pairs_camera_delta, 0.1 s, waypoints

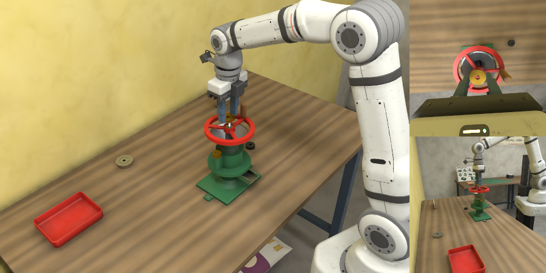R 65 -61 1128, 4 80 60, 69 -45 56, 39. Base. Camera 1709, -3 -80 -60

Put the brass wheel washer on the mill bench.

position x=-14 y=-9 z=-6 rotation rx=-0.1 ry=+0.0 rz=-0.1 grip=-10 | base forward=+1 left=+0 turn_left=+0.0
